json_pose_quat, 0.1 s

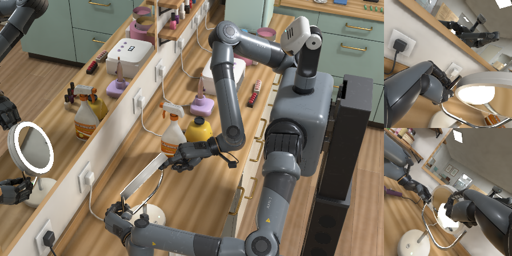R 420 200 249, 50 27 -83, 72 40 56, 0, tips 35 78 94, 30 110 121, 6 40 65, -13 37 59. L 552 348 182, 15 -95 -28, -99 -15 -2, 0, tips 17 -38 123, 24 -52 124, 6 -55 124, -13 -53 120. Camera 38 1379 1423, 21 -75 -62, -95 -30 3
{"right": {"position": [0.420, 0.200, 0.249], "rotation": [0.152, 0.487, 0.822, 0.254], "gripper": 0.000, "thumb": [0.035, 0.078, 0.094], "index": [0.030, 0.110, 0.121], "middle": [0.006, 0.040, 0.065], "ring": [-0.013, 0.037, 0.059]}, "left": {"position": [0.552, 0.348, 0.182], "rotation": [0.384, 0.604, -0.525, 0.461], "gripper": 0.000, "thumb": [0.017, -0.038, 0.123], "index": [0.024, -0.052, 0.124], "middle": [0.006, -0.055, 0.124], "ring": [-0.013, -0.053, 0.120]}}

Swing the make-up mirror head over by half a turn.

{"right": {"position": [0.437, 0.196, 0.265], "rotation": [0.155, 0.498, 0.815, 0.251], "index": [0.029, 0.111, 0.120], "middle": [0.006, 0.040, 0.064], "ring": [-0.013, 0.038, 0.059]}, "left": {"position": [0.553, 0.349, 0.182], "rotation": [0.387, 0.605, -0.522, 0.460], "thumb": [0.023, -0.077, 0.101], "index": [0.022, -0.033, 0.114], "middle": [0.006, -0.041, 0.117], "ring": [-0.012, -0.045, 0.117]}}
